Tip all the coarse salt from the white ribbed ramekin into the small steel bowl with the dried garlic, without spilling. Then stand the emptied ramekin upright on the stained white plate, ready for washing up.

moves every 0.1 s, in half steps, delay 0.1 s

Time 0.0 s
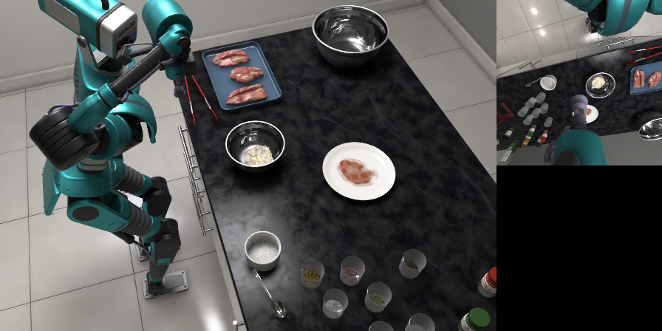C554 R463678427500600500472500596040e415667388

hold
R504504491502510498500e504510489
R511512476507524497500e507524475
R518522459513542494500
R525530444518558493500
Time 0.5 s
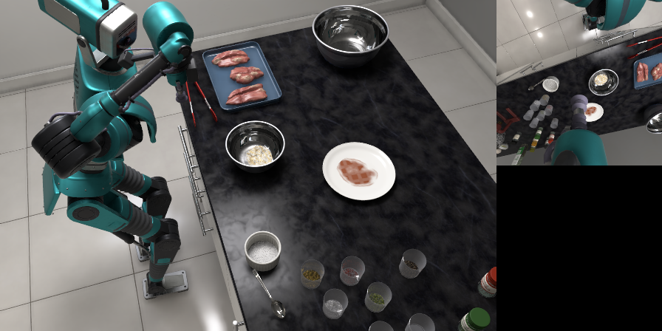C554 R465681422503600505490495599040e415672383

R526534438520566493500e478544465
R526536438521568496500e468536476
R523538441523566498500e465534481
R521538443525564498500e469536480
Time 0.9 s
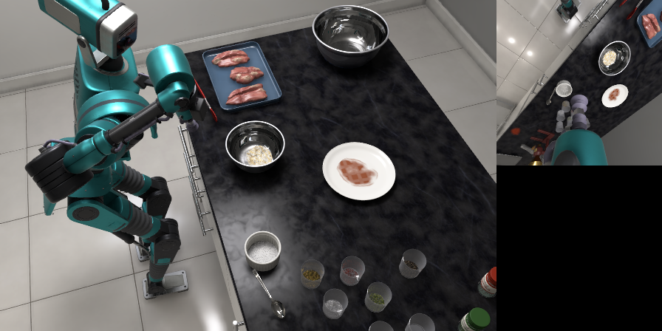C554 R471689408512598518540479589040e409681377

R521538443524564500500e471536480
R518540444526564503500e472534485
R518542448528562503500e474538485
R515542450530560503500e476540485
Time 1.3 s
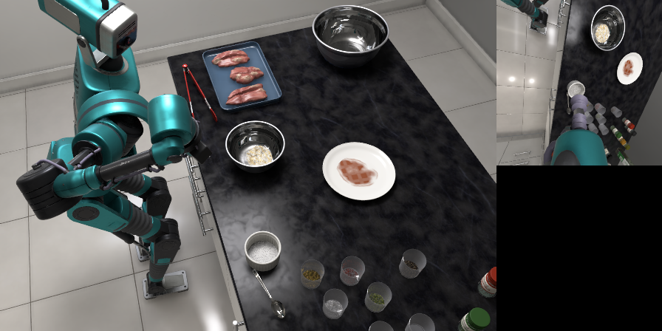C554 R475698395523593530576464554040e403689373

R515544450531560506500
R513546452533560508500
R511546453535560510500
R511548453536558513500
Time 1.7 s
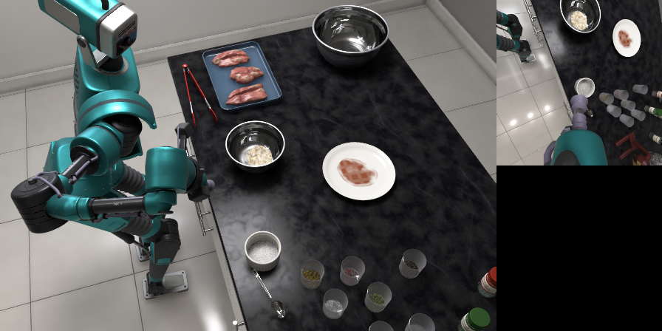C554 R478708384533585540592462503040e398696371

R510550455540556514500
R508552459542556514500
R507554461544554516500
R507556463546552517500
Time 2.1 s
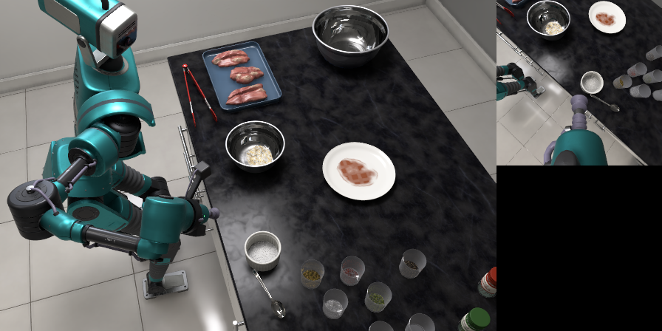C554 R480720375544574551587480454040e394702371

R507560465547550519500
R506560467549548519500
R505560470551546522500
R505562474553544522500
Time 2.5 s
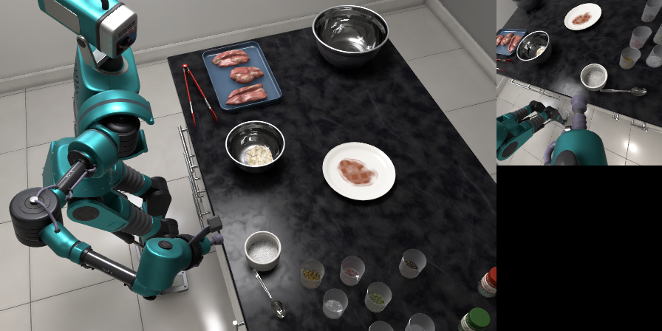C554 R481733367554560559563517424040e392707370

R506564479555542524500
R509566483556538525500e509518494
R512566488558534525500e518518491
R514566492560530525500
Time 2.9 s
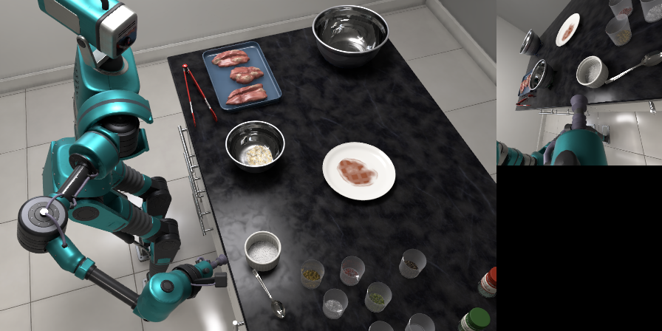C554 R483748363562544565533561428040e395712368

R516560499556524525500
R520550504547518521500
R517538505538512517500
R515526507526508511500
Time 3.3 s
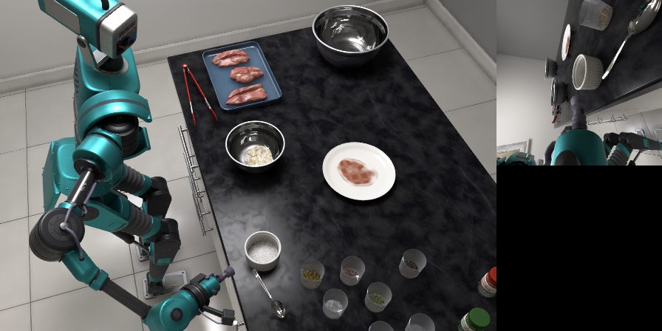C554 R487759364566529570512588453040e401718366

R509514504515504507500
R504506503
hold
hold
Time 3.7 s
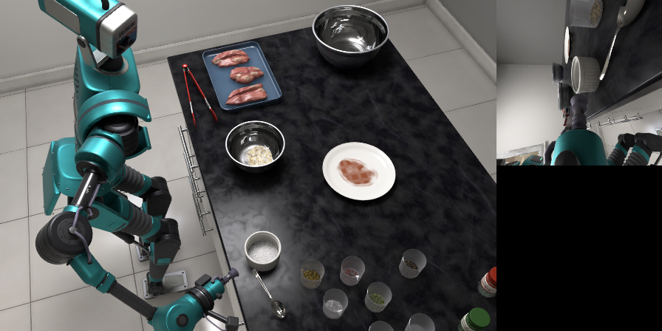C554 R488761364566526570508591459040e402719365

R502500500500500498500
R509514508505500495500
R515530517510500490460
R522536526515500486500
R527532531515500484500
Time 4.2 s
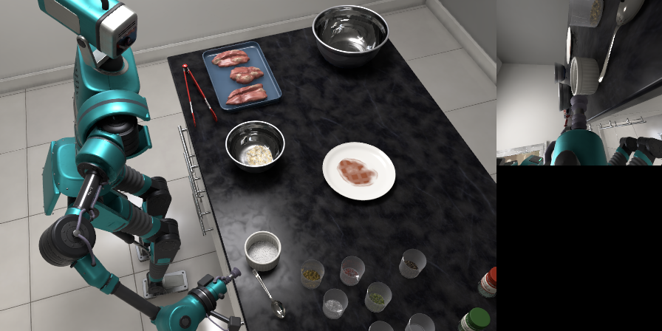C554 R491766367568518571513592464040e405725365

R527522529512500488500
R524512525507500493500
R517504519
R512500514
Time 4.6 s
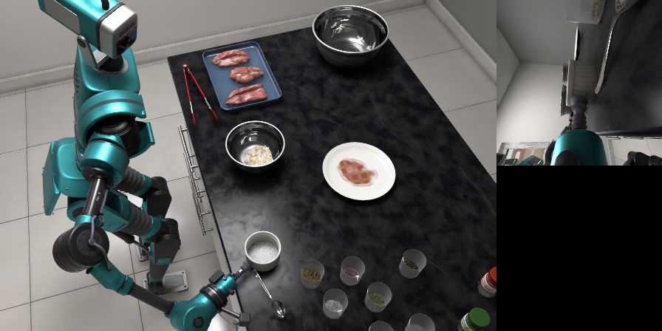C554 R496770373568507573521594472000e409729364

R510500510
R507500507
hold
hold
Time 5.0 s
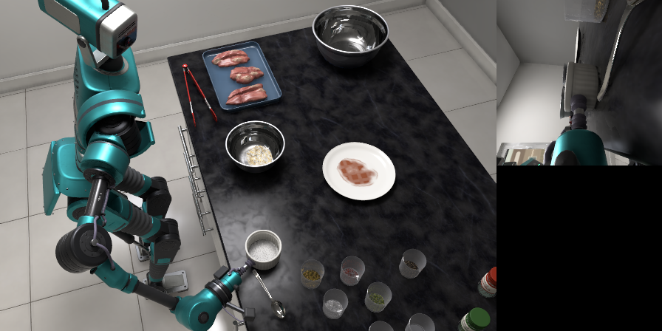C554 R498770375568507573521594472000e410729364

R500500500
R500498500
R500490500
R500478500
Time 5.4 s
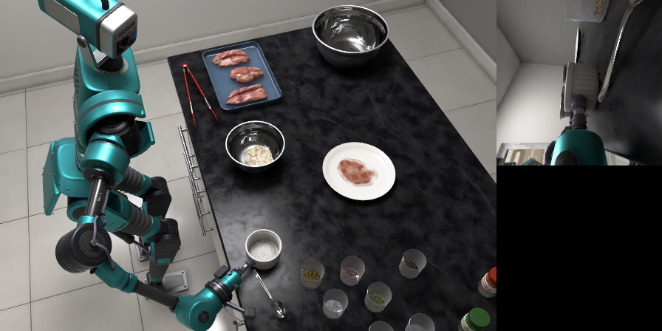C554 R498769375569507572520594472000e409729364

R500462500
R500452500
R500444500
R500442500
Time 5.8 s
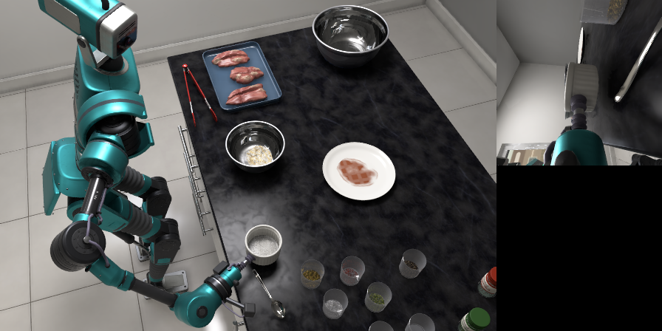C554 R498761375568508572520594471000e406725365

R500462500
hold
hold
hold
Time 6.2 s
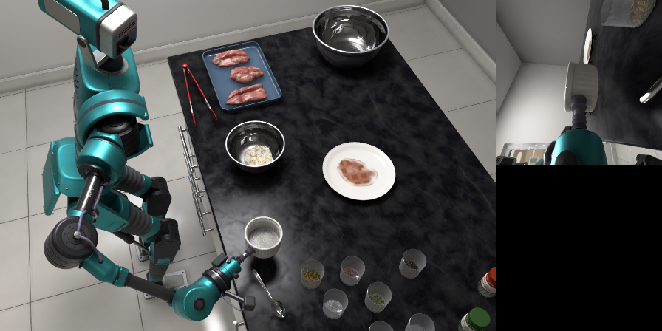C554 R498754375568507573520594471000e405724365

R507496507500492500500
R515490517500480500500
R527484531500468500500
R533478541500460500500
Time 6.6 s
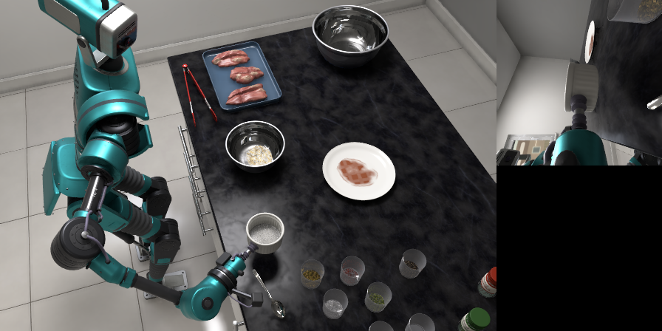C554 R502752379557508582524594475000e412723364

R535476551500458500500
R536474558498458500500
R535472563498456502500
R532474567496458501500
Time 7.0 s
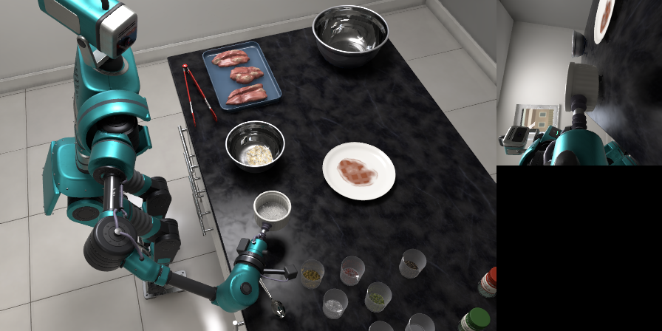C554 R509747391527509596530594482000e430724365

R529474573494458499500
R526476578494458501500
R523478584492460501500
R517478584490462498500
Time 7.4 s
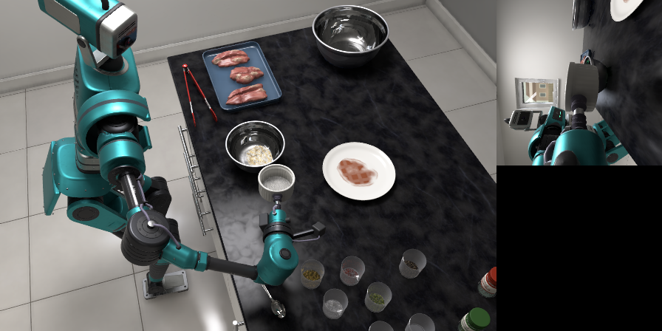C554 R515742409495515599535593488000e447726370

R508482587486462497500
R502486588484462497500e561494534
R494492586483462495500e555490534
R486498585481464492500e547486531
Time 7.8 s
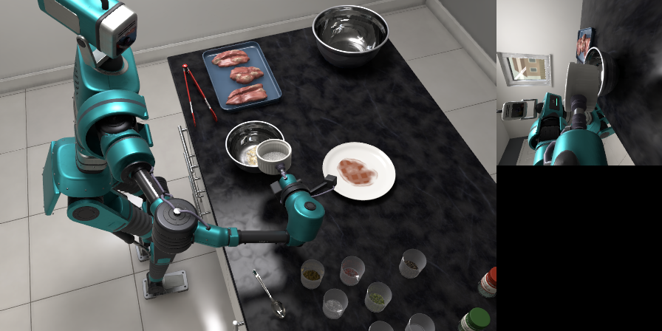C554 R516739428467527590541590488000e461725377

R479504571481470490500
R475504556483478491500
R479504539489484494500
R485506526492488497500
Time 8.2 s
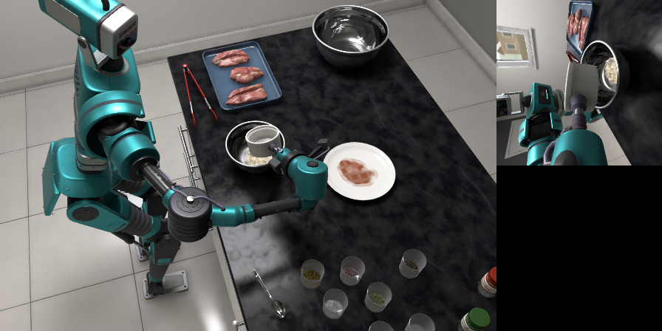C554 R511740441453540579549586485000e466723381

R492502511496494497500
hold
hold
hold
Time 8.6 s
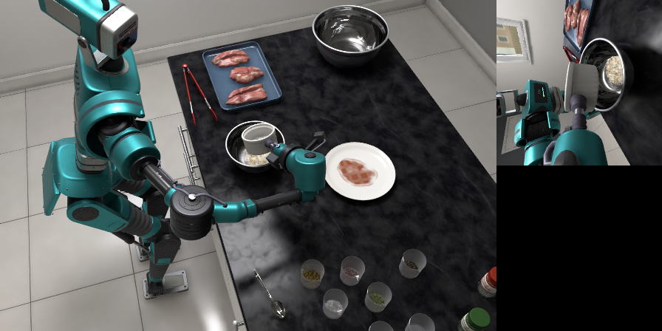C554 R510740443451542576550585485000e467722381

R500500500
hold
R500498502494500497500
R501494504482496489500
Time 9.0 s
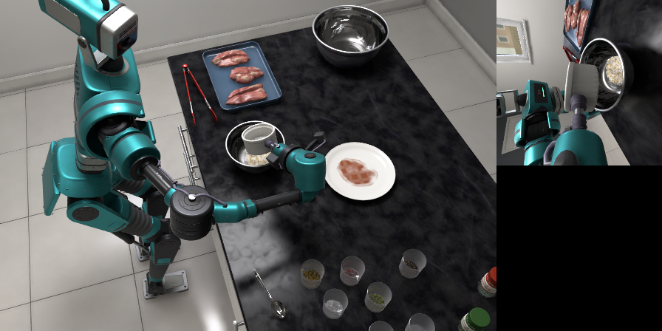C554 R510740443452544576551584483000e467722381

R500488510469492480500
R497484516456490472500
R492484519450490464500
R492486521448488460500
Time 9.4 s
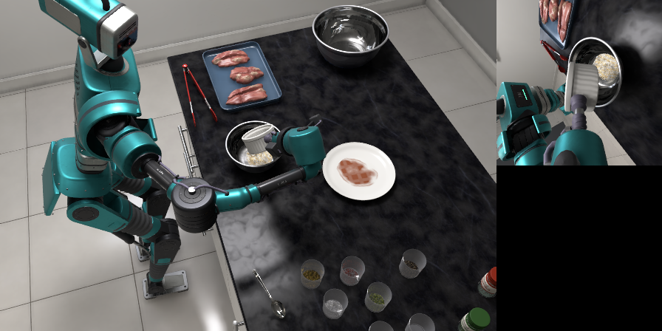C554 R509738446460574554569563464000e469716384

R490488521450488460500
R488490522450488460500e511454520
R485492524451486458500e512452525
R483496525453486457500e515456531
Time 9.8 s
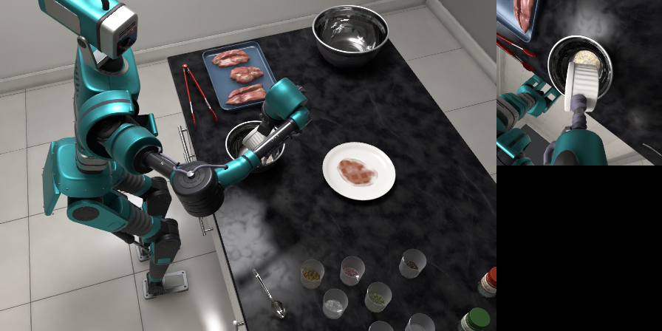C554 R507736451485597517587522455000e472706389

R479500525455486457500e513458531
R477500524455488455500
R477504524458486454500
R475508524460486454500
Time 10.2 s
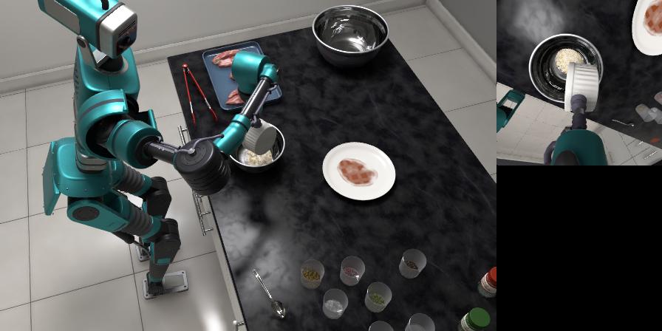C554 R502737457519597483591476465000e475697397

R476508520463488457500
R479508516468488462500
R484508511475490471500
R488506508484494479500
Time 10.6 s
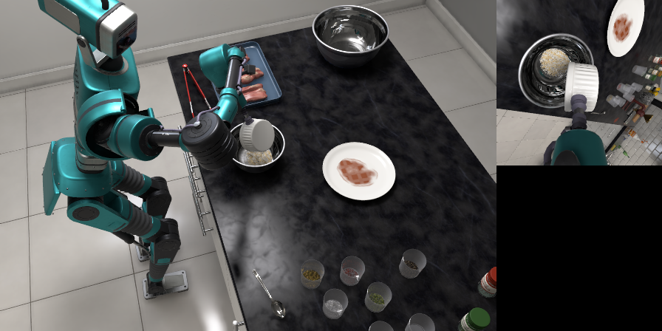C554 R498739460548580464581444483000e479691408

R493504505490498488500
R496502501
Re498494502
hold
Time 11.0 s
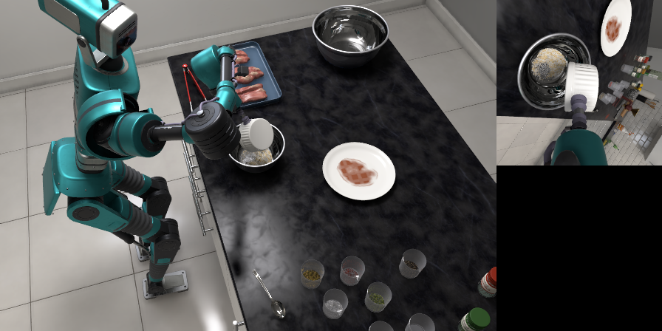C554 R497740461553576461578439486000e480689411

R500498500500498498500
hold
hold
hold
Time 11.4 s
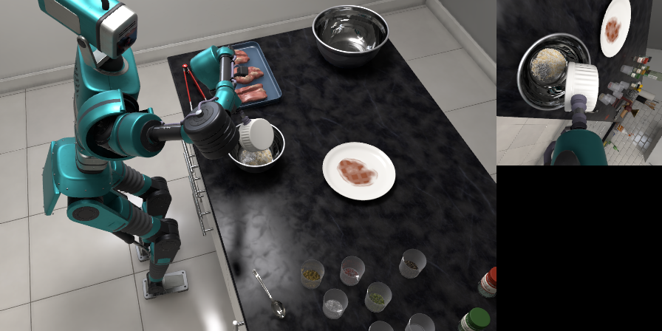C554 R497739461554575462577438486000e479689410

R506490499506508509500
R513480496516514521500
R524472490527522531500
R533468486536528539500
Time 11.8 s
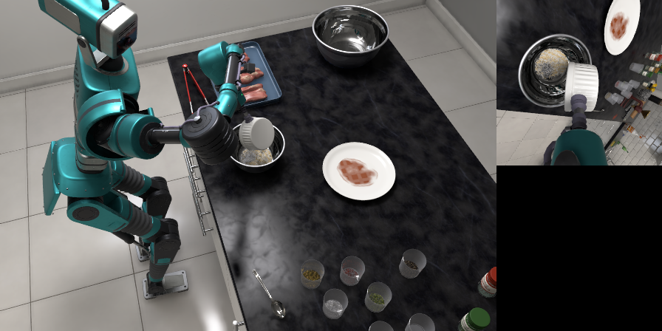C554 R500736460537587467584453471000e478691405

R540470483541530540500
R544474480544530537500
R551480477546532535500
R556488474549532531500e493532472
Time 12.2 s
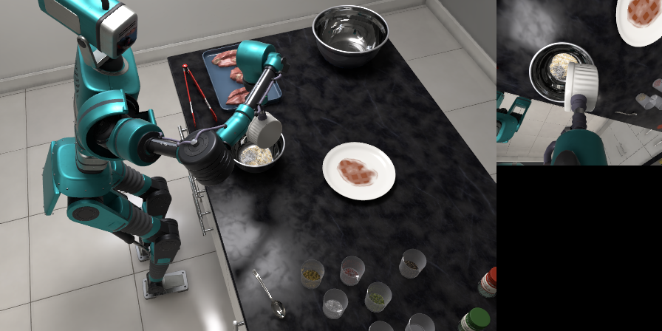C554 R510730455504600495581494442000e476699397

R559498468552534528500e489534470
R563504465552536526500
R570510464557538523500
R576518463560540517500
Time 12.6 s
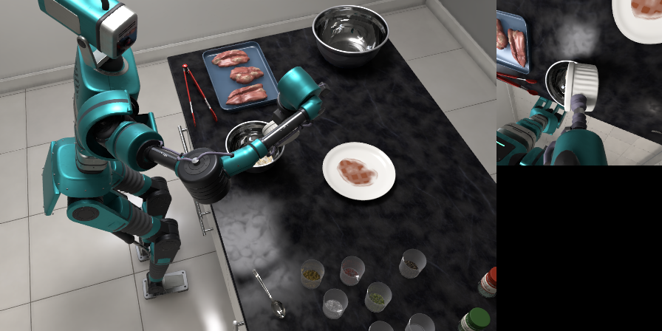C554 R524731448488592538560537429000e475708392

R580528462559542513500
R582536462557542509500
R583544467557542502500
R585548471551542497500
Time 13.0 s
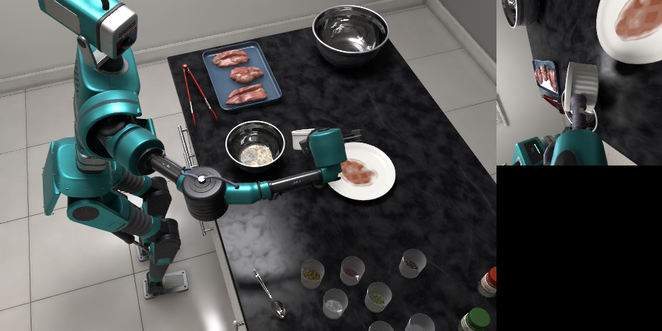C554 R543738440500565576534572439000e475720389

R584554475546542494500
R583556481542542492500
R572552485534538490500
R559546490526532493500
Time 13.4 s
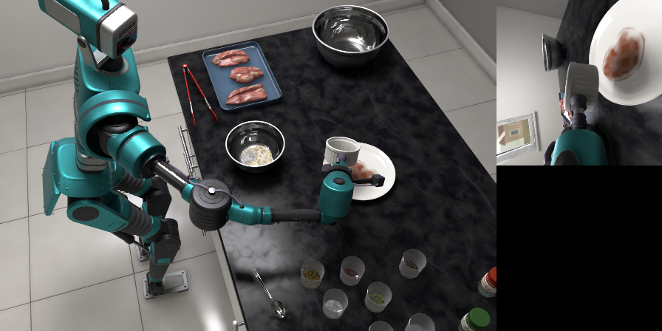C554 R561750434529537588522587456000e476732392

R543536498518524493500
R528524501511516496500
R514512503507508497500
R503504505502502498500
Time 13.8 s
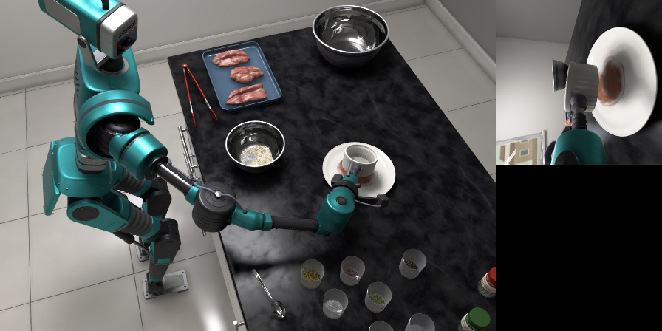C554 R568756433542528586520590461000e477738395

hold
hold
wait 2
R498498502
R499498504
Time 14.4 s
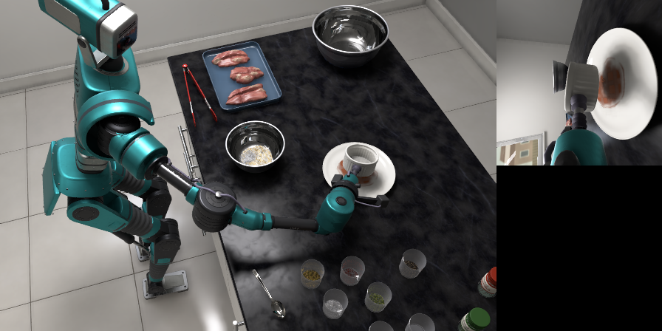C554 R567756433542528586520590461000e477738394

R500498502
hold
hold
R500512500e500498500
R500524500
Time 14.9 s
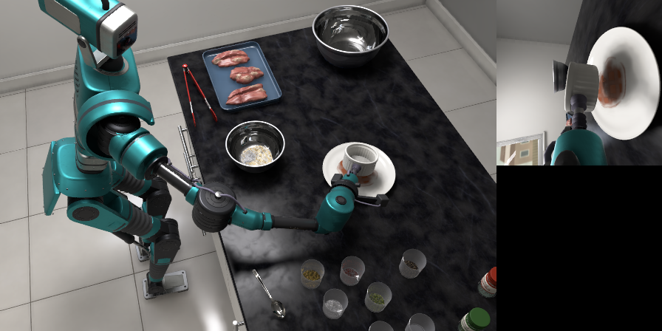C554 R568756434542528586520590462000e477738394

R500530500
R498532500
R498530500
R500528498
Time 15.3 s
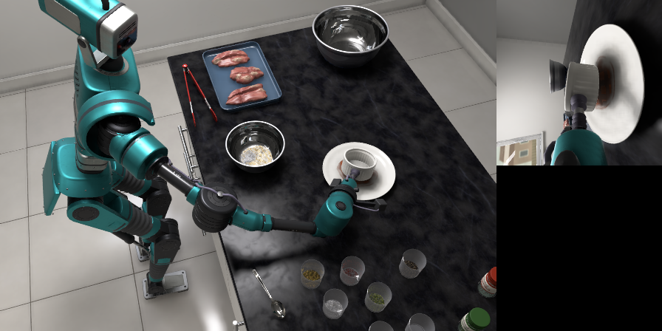C554 R567763434542528586520590461000e477741396

R500528500
R500524502
R500516500
R500510502500500502530
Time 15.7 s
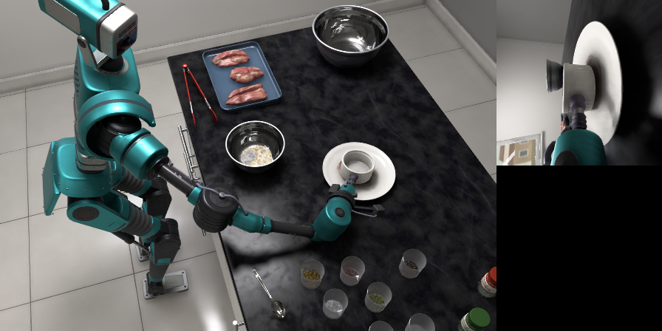C554 R567768433543527586520590462000e478744397

R502506502
R502504500
hold
hold
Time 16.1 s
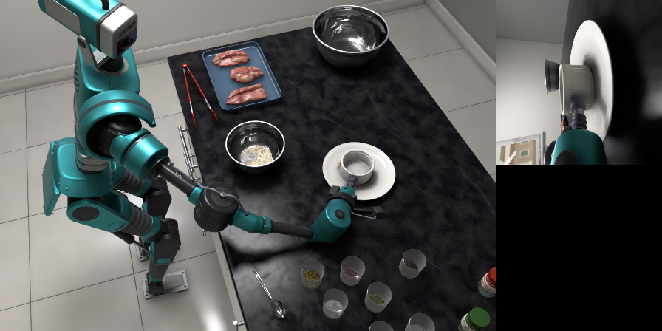C554 R567769433542527586519591462040e478744398

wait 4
R500500500
hold
hold
R499498496498500500500
R496494489
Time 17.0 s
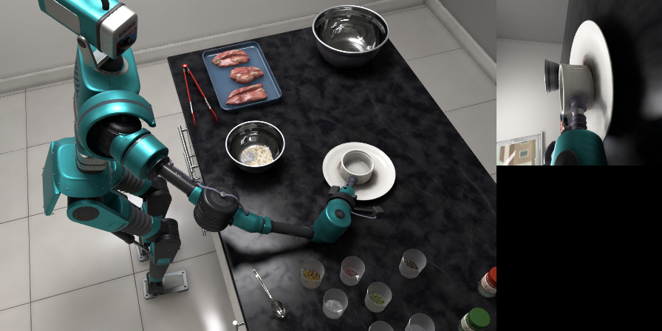C554 R567769433542527586519590462040e478744398

R491482480496500501500
R487470473495500503500
R483456468493500505500
R483442468493500505500
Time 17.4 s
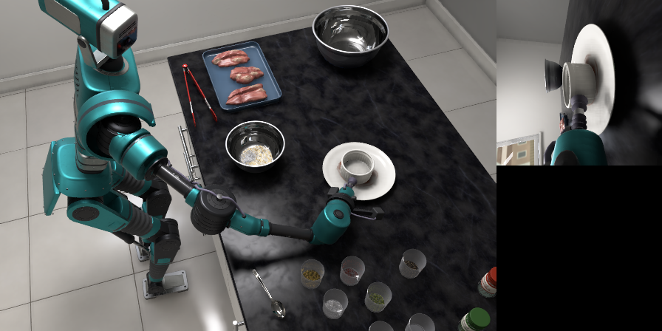C554 R565764428542531585518589459040e475739392

R485434471493500503500
R486434475493498503500
R491444480495498503500
R494456487498500502500
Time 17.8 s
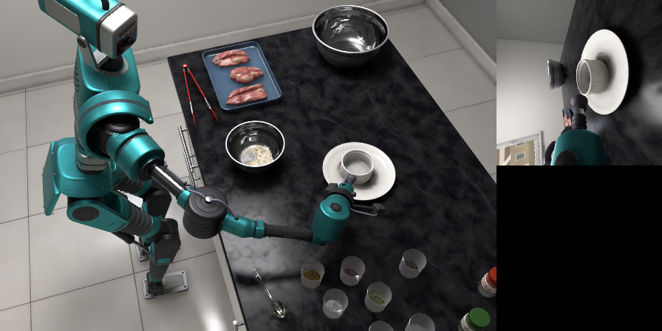C554 R562750422541536584516588454040e472731387

R497476493
R498492498
hold
hold
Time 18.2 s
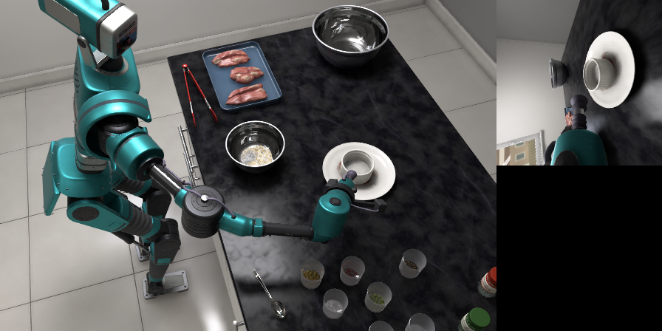C554 R561745421541537583515587454040e472730386

hold
hold
hold
hold
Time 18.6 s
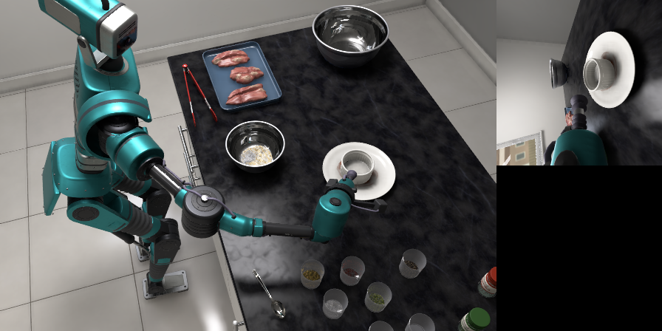C554 R561745421541537583515587454040e472730387

hold
hold
hold
hold
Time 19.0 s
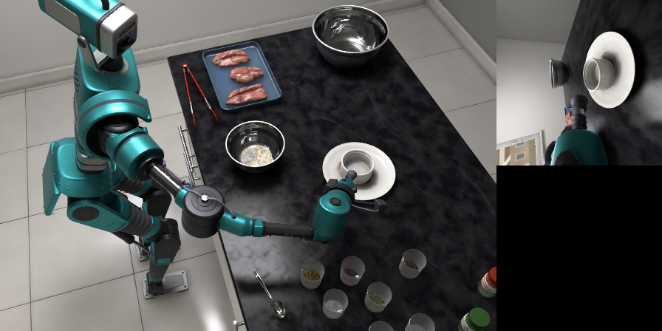C554 R561745421541537583515587454040e472730387

done
